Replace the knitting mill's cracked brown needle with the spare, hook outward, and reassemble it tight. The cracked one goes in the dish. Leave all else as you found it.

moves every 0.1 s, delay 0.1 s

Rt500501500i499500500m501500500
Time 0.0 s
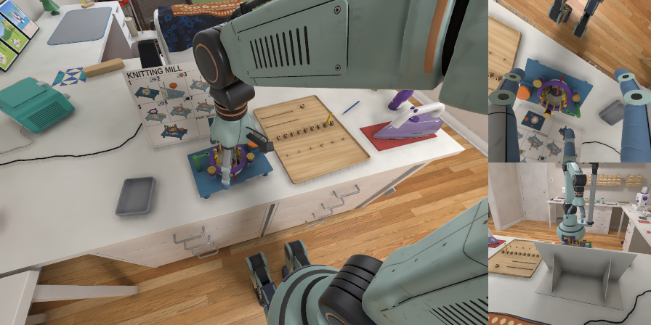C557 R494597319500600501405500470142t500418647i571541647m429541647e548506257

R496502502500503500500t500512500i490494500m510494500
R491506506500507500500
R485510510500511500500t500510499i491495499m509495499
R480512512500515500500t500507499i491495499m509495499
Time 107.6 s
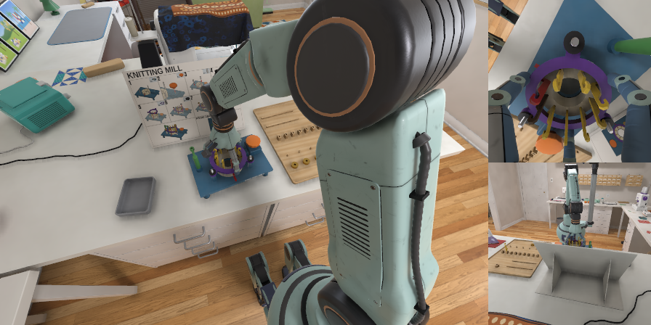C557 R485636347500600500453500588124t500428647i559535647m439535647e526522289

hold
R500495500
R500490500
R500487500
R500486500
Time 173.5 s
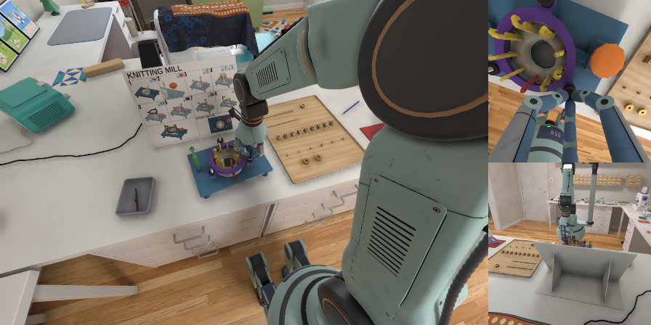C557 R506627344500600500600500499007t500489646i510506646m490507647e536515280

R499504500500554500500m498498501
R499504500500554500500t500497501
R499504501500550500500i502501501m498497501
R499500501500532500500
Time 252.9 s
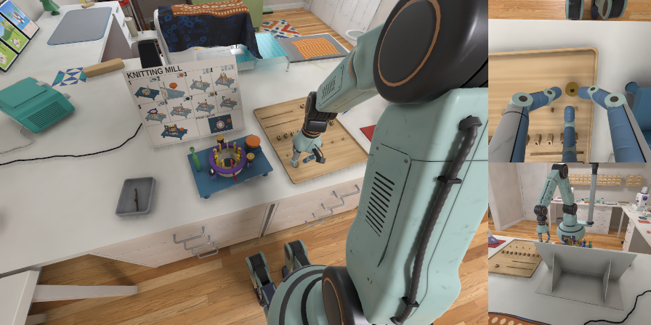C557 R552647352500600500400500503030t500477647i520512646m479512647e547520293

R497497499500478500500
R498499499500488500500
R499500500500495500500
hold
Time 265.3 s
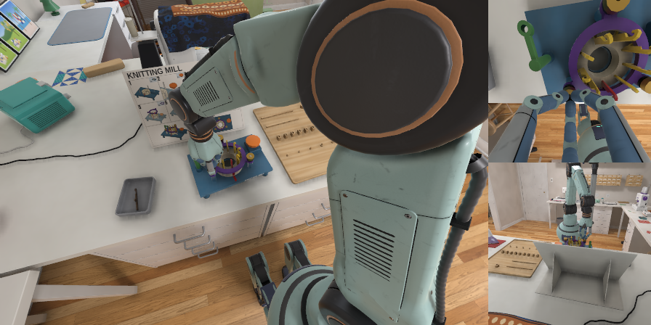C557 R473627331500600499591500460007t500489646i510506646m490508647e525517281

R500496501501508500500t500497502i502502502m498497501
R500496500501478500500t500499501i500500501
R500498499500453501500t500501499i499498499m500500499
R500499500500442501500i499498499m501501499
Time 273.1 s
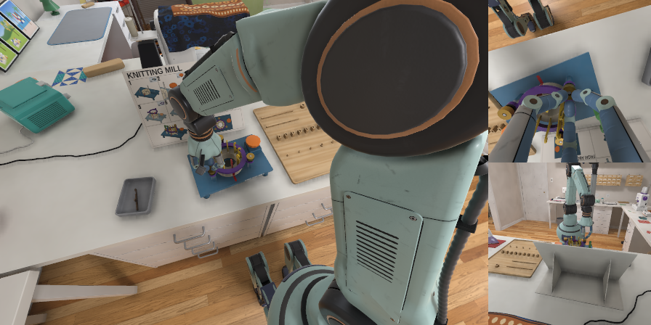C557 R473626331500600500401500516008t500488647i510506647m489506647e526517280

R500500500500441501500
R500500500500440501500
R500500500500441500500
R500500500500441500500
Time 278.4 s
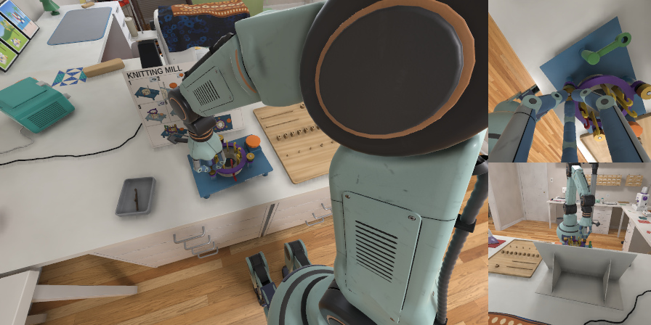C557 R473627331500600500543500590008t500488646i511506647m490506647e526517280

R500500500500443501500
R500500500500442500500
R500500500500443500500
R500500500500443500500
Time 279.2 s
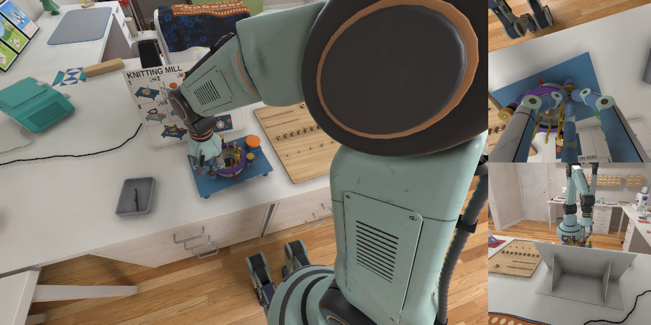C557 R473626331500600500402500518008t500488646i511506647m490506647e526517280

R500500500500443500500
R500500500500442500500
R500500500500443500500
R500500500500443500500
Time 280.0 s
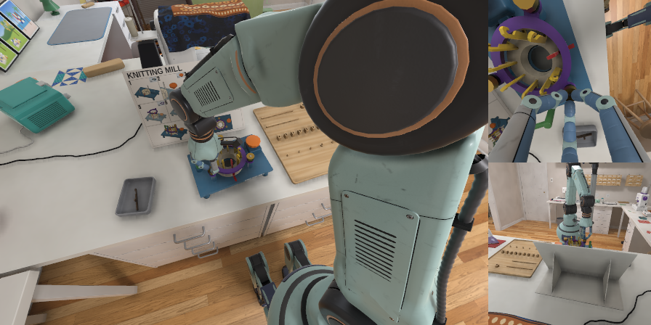C557 R473628331500600500454500411008t500488646i510505646m490506646e525517281

hold
Ri500501500
hold
R500505501500505500500m500500501
R500505501500525499500i499501501
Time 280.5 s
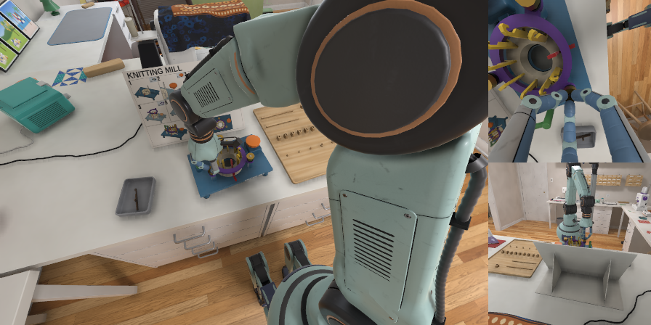C557 R473628331499600500452500412008t500488646i511506646m490506646e525517281

R500505500500546499500m499500501
R500505500500556499500
R500505500500558499500
R500505500500559499500i499502501
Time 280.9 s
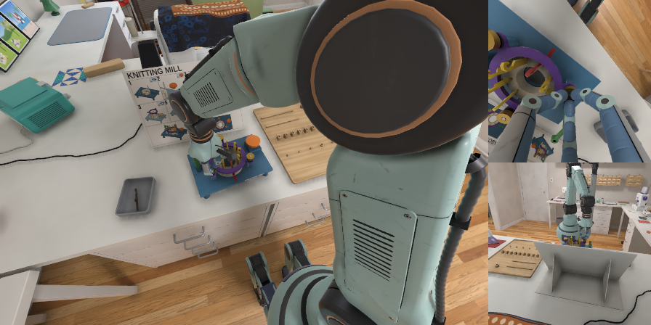C557 R473628331500600500405500469007t500488647i511505646m490505646e525517281

R500505500500559500500i499503501m498501501
R500505501500558500500
R500505501499558499500t500501500m498502502
R500505501499559499500i499504502
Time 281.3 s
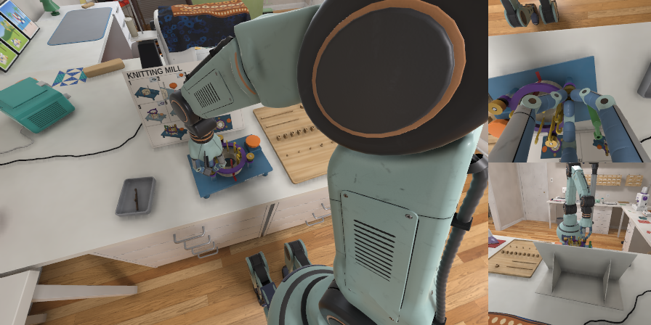C557 R473628331500600500421500561007t500487647i510504646m490505646e525517281

R500505500500559499500i499505502
R500505500500558499500t500502499
R499505501500558499500i500506501m498503502
R499505501500558500500t500502499
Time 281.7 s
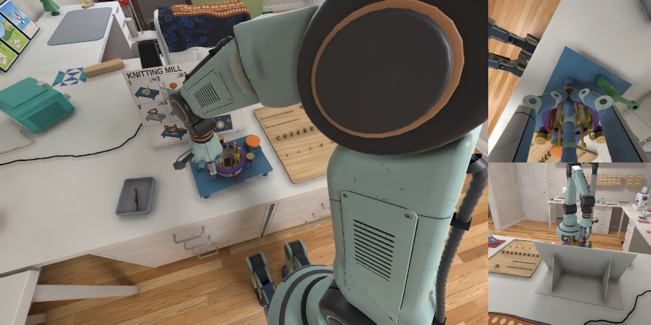C557 R473628331500600500495500600007t500486647i509505646m490505646e525517281

R500505501500559500500t500503499
R500505501499558500500i502505502m499503502
R499505501499558500500i502504502m498503502
R499505501500559499500t500504498m498503502
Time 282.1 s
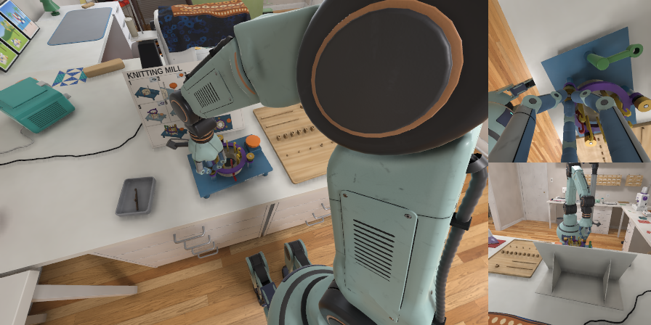C557 R473628331500600500564500577008t500487647i508507646m490506646e525517281

R499505501500559499500i503503502m498503502
R500505501500559500500
R500505501500559500500i504502502
R500505501500558500500t500499500
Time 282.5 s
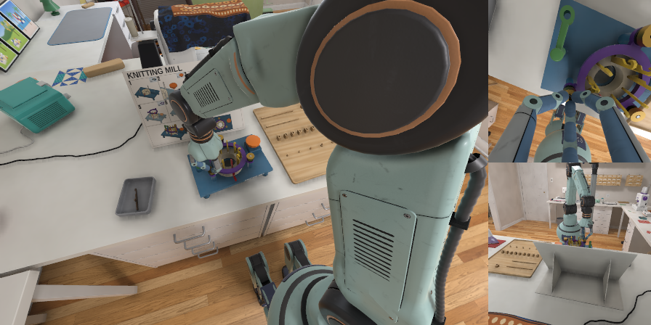C557 R473628331500600500600500501006t500490646i508507646m490507647e525517281

R500505500500555499500t500498501i505502502m498501502
R500501500500535499500i505501502m497500502
R500496501500509500500i505502502m497499502
R500496501500479501500i504501501m497498501
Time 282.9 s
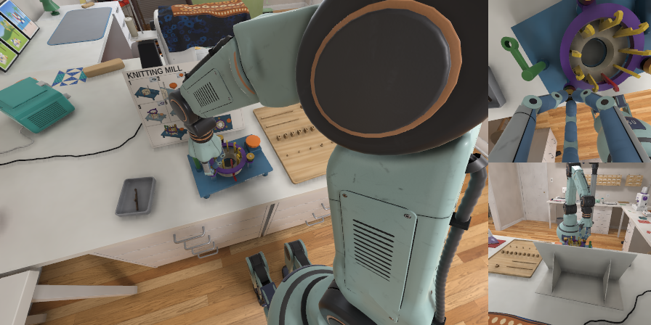C557 R473627331500600500588500453010t500488646i512508648m489508648e526517280

R500498500500455501500i500499499m500498499
R500500500500445500500i498498498m501499498
R500500500500442500500
R500500500500442501500m501500499
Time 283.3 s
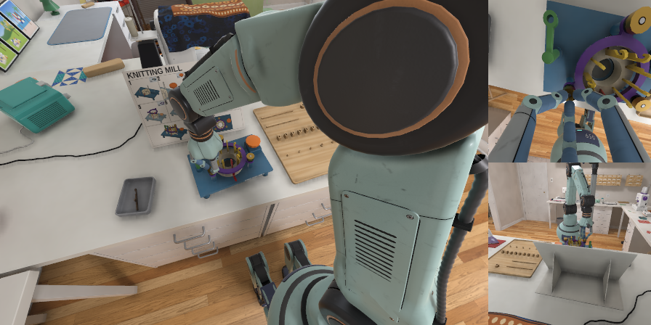C557 R473627331500600500593500537009t500488647i511507646m489506646e526517280

R500500500500442501500i499499500
R500500500500442501500
R500500500500442501500
R500500500500442500500
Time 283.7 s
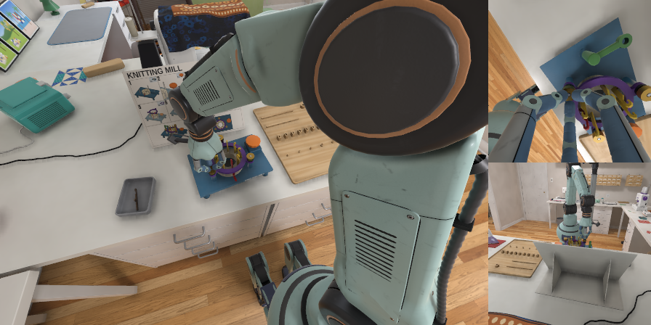C557 R473627331500600500542501591008t500488647i511506647m489506646e526517280

R500500500500442500500
R500500500500442501500
R500500500500442501500
R500500500500443500500
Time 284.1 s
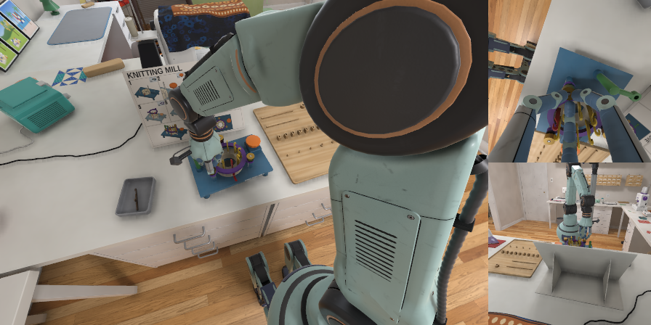C557 R473627331500600500448500585008t500488647i511506647m489506646e526517280

R500500500500442500500
R500500500500442501500
R500500500500443501500
R500500500500442500500
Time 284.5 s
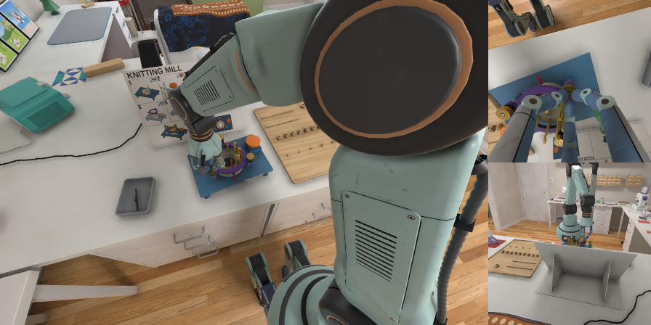C557 R473627331500600500403500525008t500488647i511506647m489506646e526517280

R500501500500446500500
R500505500500466500500
R500509500500492500500
R500507500500523500500
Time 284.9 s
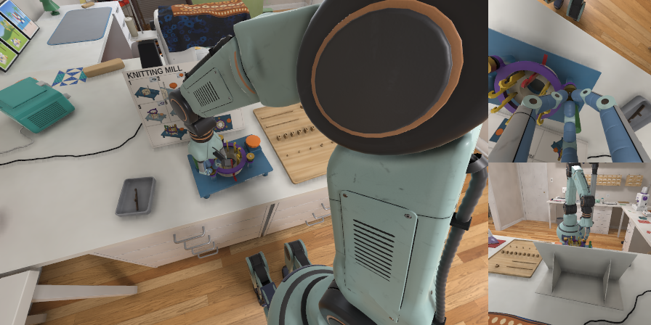C557 R473628331500600500403500476008t500488646i511506646m490506646e525518281

R500505500500546500500
R500505500500557500500
R499505500500559499500
R499505500500559499500i499501500
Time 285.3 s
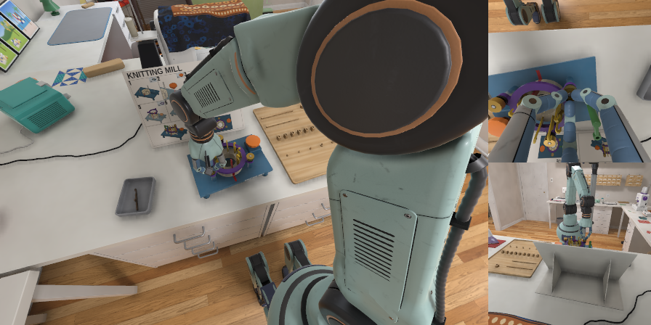C557 R473628331500600500413500549008t500488646i511505646m490506646e525518281

R499505500500559500500
R499505499500559500500
R500505499500560500500i499503501m499499501
R500504500500559500500t500498501
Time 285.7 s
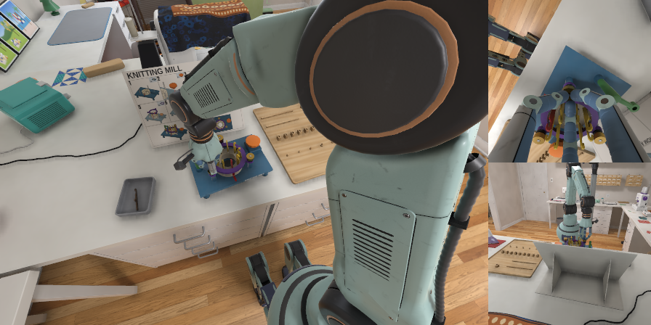C557 R473628331500600500492500600005t500490646i510504646m492507646e525517281

R500504500499555500500i499504502m498498502
R500500500499536500500t500497502i500504502m497498502
R500496499m496498502
R500496499t500499500i501504501m496498501
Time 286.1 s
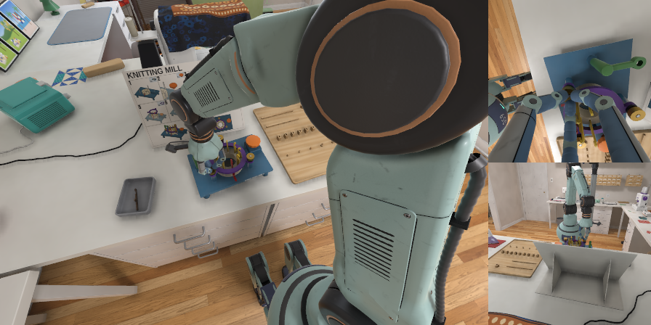C557 R473627331500600500534500594009t500487648i509508647m489505648e525517280

R500497500t500501499i501500499m499500499
Ri501498499m501501499
hold
R500499500t500494500i506502500m496504500
R500494500t500486500i512507500m488507500
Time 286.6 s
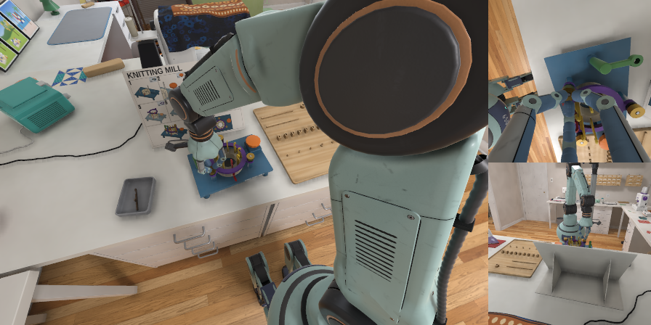C557 R473627331500600500534500594008t500488647i511506647m489506647e526517280

R500490500i511506500
R500493500
R500499500
R500506500m499501500
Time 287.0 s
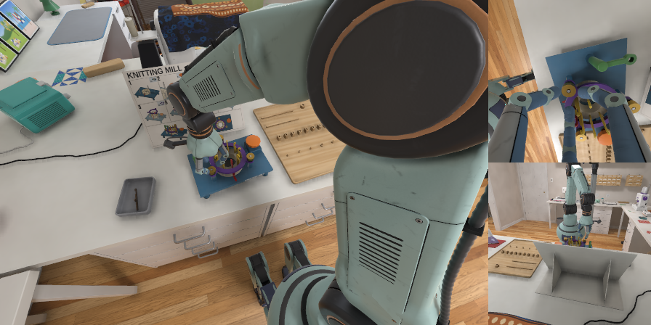C557 R473624331500600500534500594034t500474647i522512647m478512647e527516279

R500512500
R500514500
R500512500
R500509500
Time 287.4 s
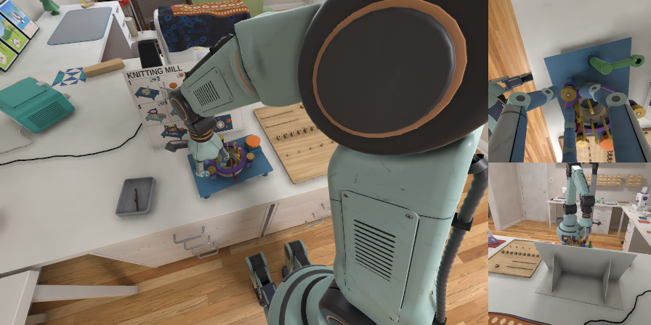C557 R473629331500600500534500594035t500474647i522513647m478513647e525518281

R500507500
hold
hold
hold
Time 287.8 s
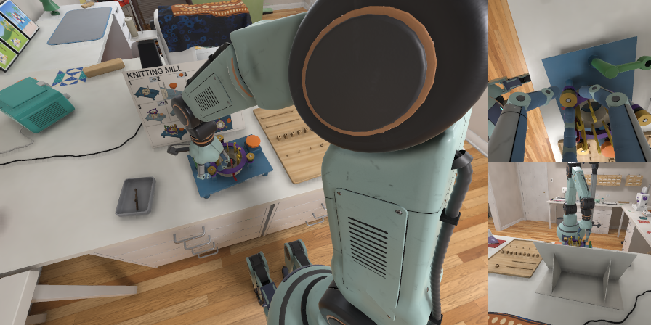C557 R473631331500600500534500594035t500474647i522513647m478513647e524518282

Rt500505500i496498500m505497500
hold
Rt500505500i496497500
Rt500505500i496497500m505497500
Rt500500499i496497500m501500500
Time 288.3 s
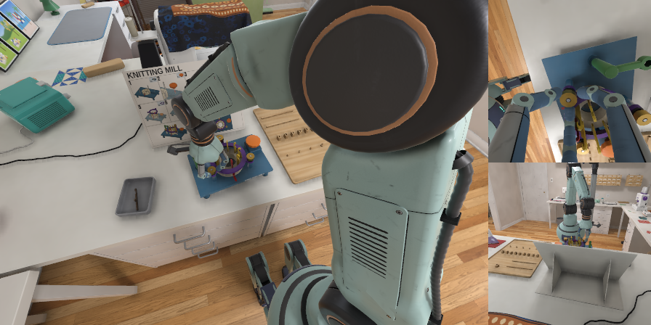C557 R473631331500600500534500594026t500479647i518510647m482511647e524518282

Rt500499500i495498500
Rt500501500i499500500m502499499
Rt500508498i492496496m510494496
Rt500513495i486492492m516490492
Rt500513494i485492491m516490491
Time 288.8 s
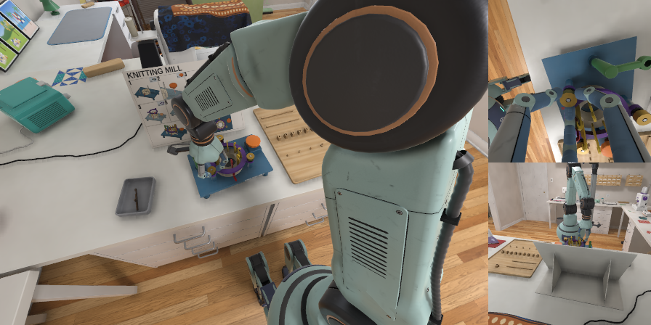C557 R473631331500600500534500594021t500480647i515508646m484510647e524518282

Ri486492492
Rm514491492
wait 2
R500500500500519500500
R500500500500536499500
R500500500500539499500
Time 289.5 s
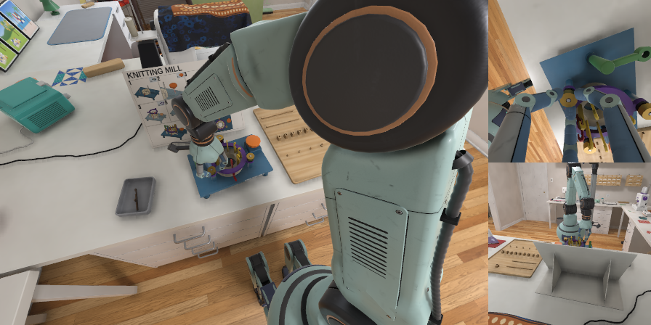C557 R473631331500600499557500582021t500480647i515508646m485511646e524518282

R499500500500534500500m513489493
R499500500501521500500t500514494i483493491m514487491
Rt500515493i481492490m516485490
R499500501500501500500t500517492i479491488m518483488
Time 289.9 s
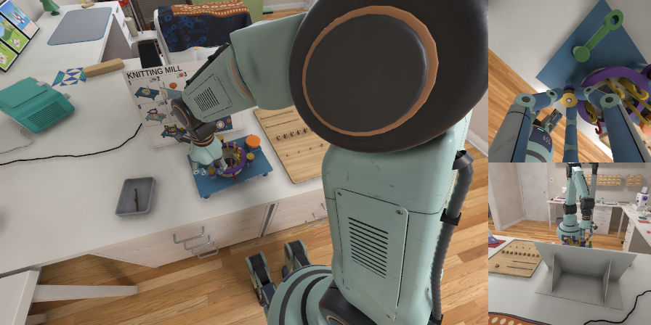C557 R473631331500600500581500559021t500481646i515508646m486512646e524518282

Rm517483488
Rt500513494i483493491m515488491
Rt500505498i493497497m505495497
Rt500499500i501500500m499500500
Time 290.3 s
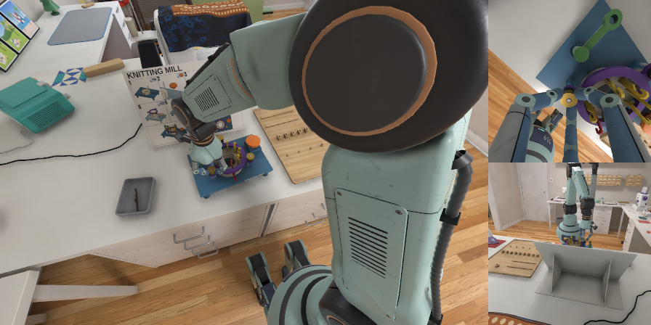C557 R473631331500600500581500559021t500480646i516508646m486512646e524518282

Rt500497500i503501500m497501500
Rt500496500i504502500m497502500
R500500500500500500500
Rt500499500
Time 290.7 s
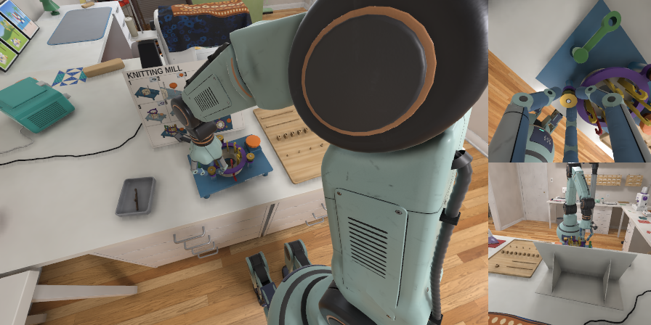C557 R473631331500600500581500559029t500476647i519509646m482514647e524518282

Ri502502500m498500500
R500500500500498500500m498499500
R500500500500485500500i501502500m498498500
R500500500500470500500
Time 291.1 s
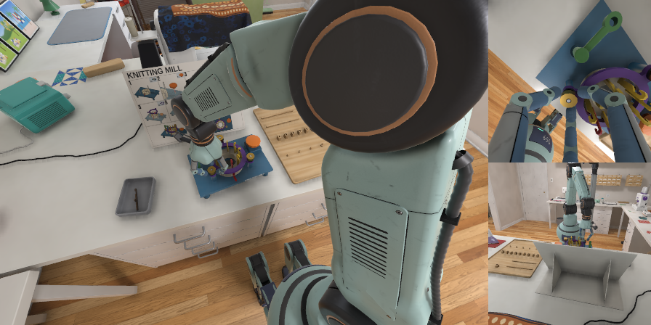C557 R473631331500600500575500566032t500476647i521511646m480513647e524518282

R500500500500462500500m499499500
R500500500500463501500t500499500
R500500500500476501500
R500500500500491500500
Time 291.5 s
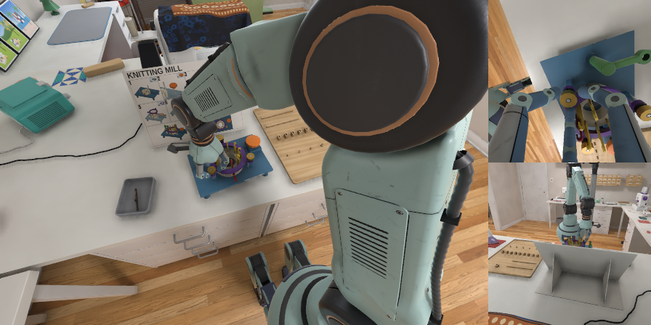C557 R473631331500600500535500594032t500475647i521512646m479513647e524518282

hold
hold
Rt500505500i496498500m505497500
hold
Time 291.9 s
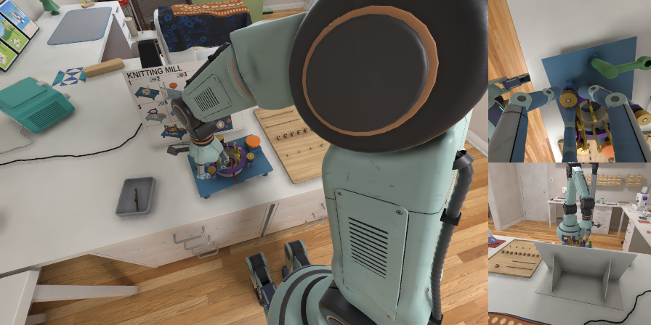C557 R473631331500600500534500594031t500476647i520512646m480512647e524518282

Rt500505500i496498500m505497500
Rt500500499i496498500m501499500
Rt500500499i496498500
Ri496497500
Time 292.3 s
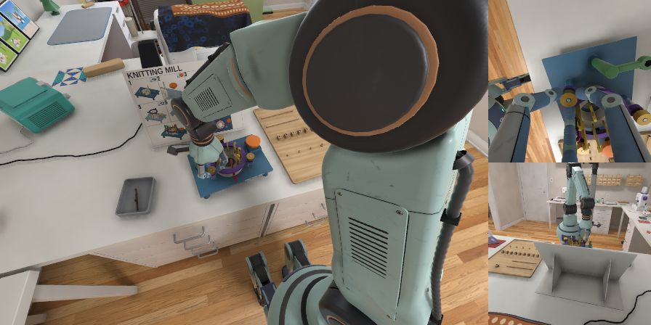C557 R473631331500600500534500594025t500478647i516509647m482511647e524518282

Rt500506498i495497497m508495496
Rt500512496i489494494m515491493
Rt500513495i487493492m517490491
hold
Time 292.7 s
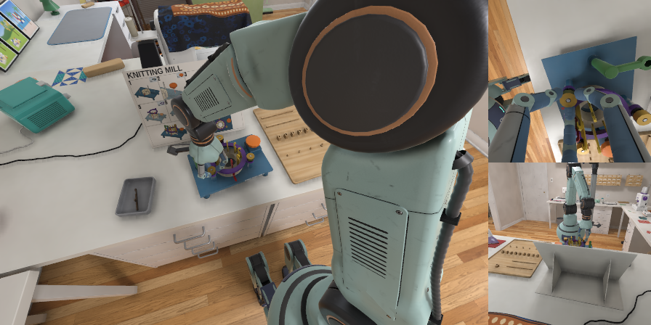C557 R473631331500600500534500594021t500480646i515508646m484510647e524518282

hold
R500500500500518500500
R500500500500536500500
R500499500500539500500i486494493m514489492
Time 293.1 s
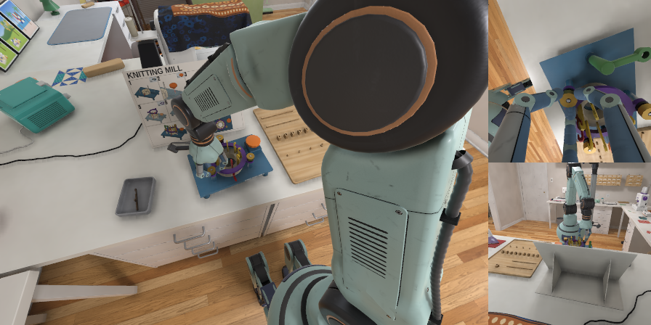C557 R473631331500600500563500578021t500481646i517505646m486513646e524518282

R500499500500534500500i483497492m513486491
R500500500500521500500t500513494i480498490m513483490
R500499500500508500500t500514493i477498489m513480489
Rt500515493m513478489
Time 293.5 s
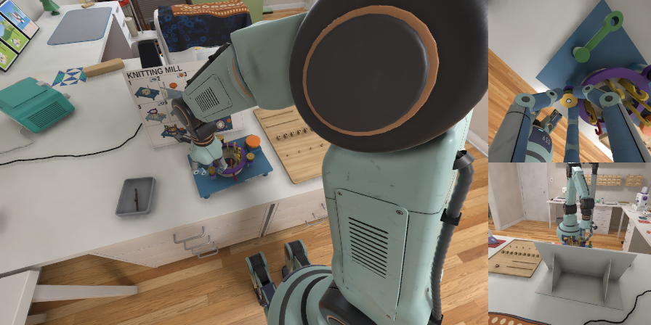C557 R473631331500600500581500559020t500480646i517505646m489514646e524518282

Ri476498489m512478489
Rt500512495i484495492m512485492
Rt500504499i494499498m503494498
Rt500499500i501500500m499501500
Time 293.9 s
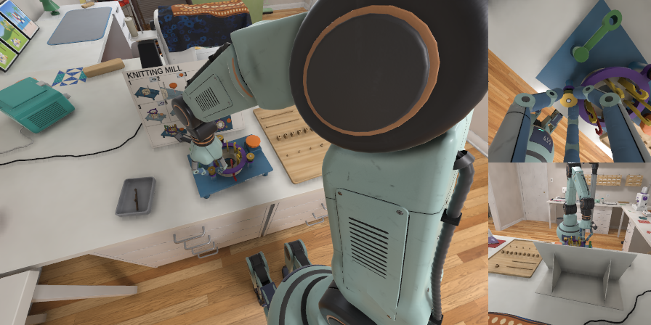C557 R473631331500600500581500559022t500480647i517505646m489515646e524518282

Rt500497500i503501500m497501500
Rt500496500i503502500m496501500
hold
Rt500500499
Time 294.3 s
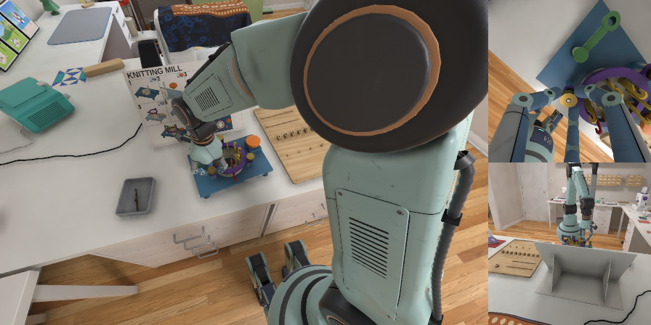C557 R473631331500600500581500559029t500476647i520507646m485516646e524518281

Rt500501500i502503500m496499500
Rt500501500i501504500m496498500
Rt500499500m496497500
Rt500499500i500503500m497498500
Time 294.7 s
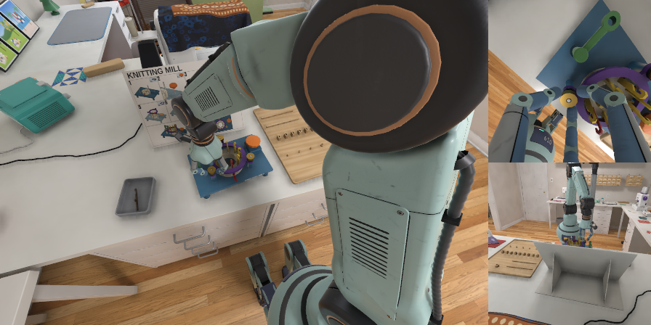C557 R473631331500600500581500559031t500476646i521511646m481514646e524518281

Rm498498500
hold
Rt500499500m499500500
R500491500m499500500
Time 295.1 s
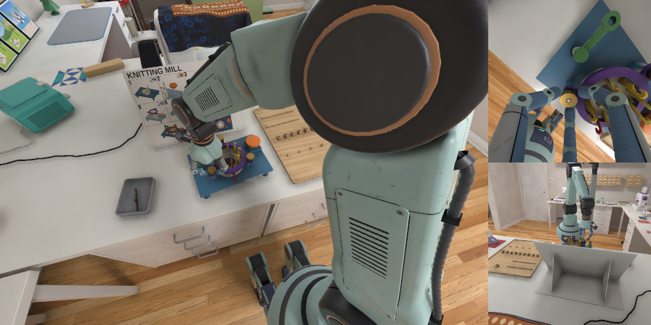C557 R473631331500600500581500559032t500476646i521512646m479512646e524518281

R500478500
R496471503500490500500
R490471507500476500500
R485480510500463500500
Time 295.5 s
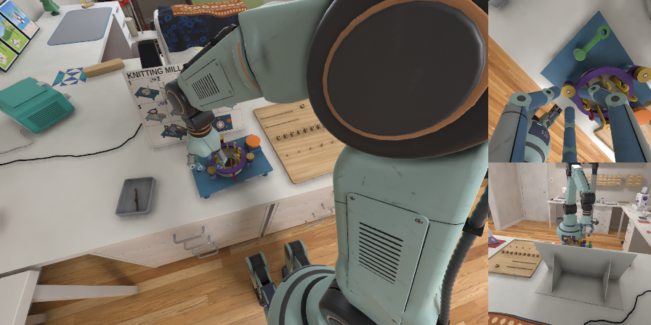C557 R471620332500600500570500572033t500475646i521512646m479512647e526516279

R482493512500453500500
R480502513500449500500
R480504514500449500500
R483504512500455501500
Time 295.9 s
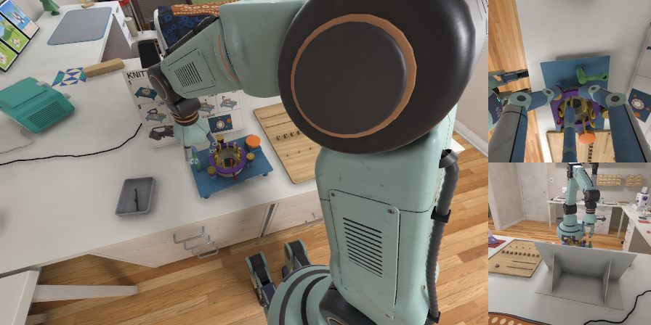C557 R463619338500600500503500600033t500475646i521512646m479512647e521521283

R486503510500462501500
R490502507500474501500
R494501504500485500500
R498500501500493500500
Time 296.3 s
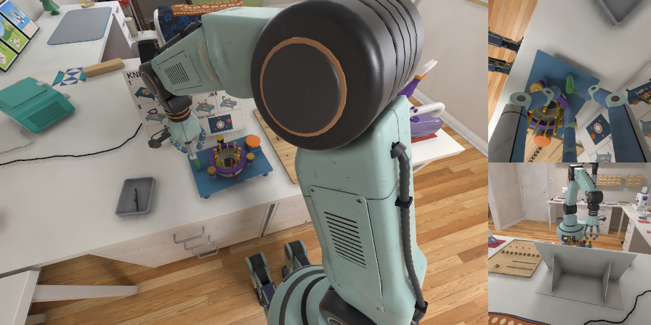C557 R458619341500600500463500593033t500475646i521512646m479512647e517524286

hold
R500500500
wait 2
R501512500
R501523500500499500500
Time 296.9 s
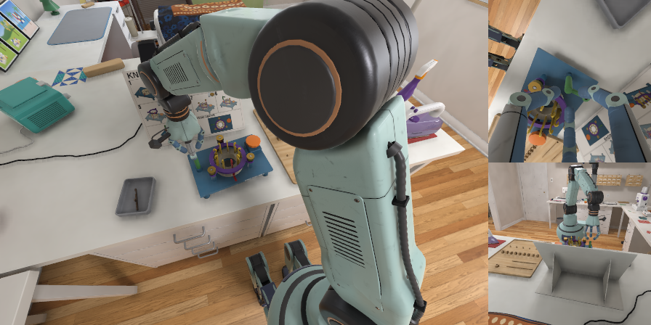C557 R458620341500600500461500592033t500475646i521512646m479512647e517524287

R501525500
R500520500
R500511500
hold
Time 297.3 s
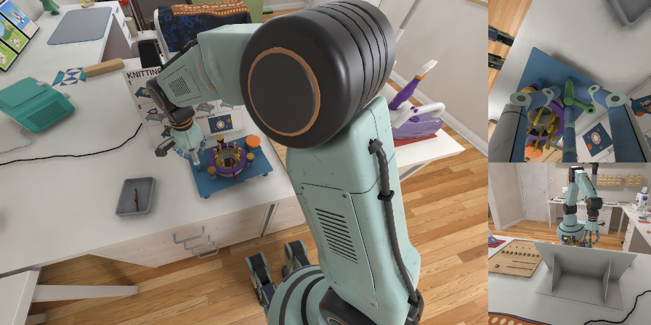C557 R458630341500600499460501592033t500475646i521512646m479512647e515526289

hold
hold
Rt500505500i496498500m504498500
hold
Rt500505500m504498500
